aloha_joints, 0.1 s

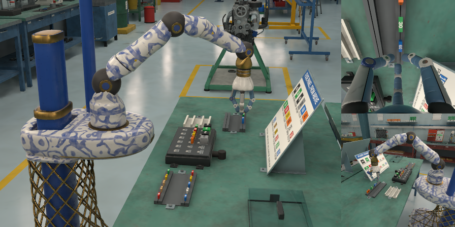R joints -14 44 15 76 -11 62 60, 570 224 79, -1 1 -100, 87 -50 -1, 19, tips 0 -18 147, 15 9 147, -15 8 147. Torso joints 525. Base. Camera 630 -1707 705, -18 93 -32, 98 18 -1
[-0.250, 0.770, 0.263, 1.322, -0.198, 1.078, 1.056, 0.13, 0.000, -0.018, 0.147, 0.015, 0.009, 0.147, -0.015, 0.008, 0.147, 0.525, 0.000, 0.000, 0.000]

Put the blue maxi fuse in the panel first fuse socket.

[-0.272, 0.808, 0.259, 1.283, -0.202, 1.068, 1.069, 0.14, 0.000, -0.018, 0.147, 0.016, 0.009, 0.147, -0.015, 0.008, 0.147, 0.525, 0.000, 0.000, 0.000]
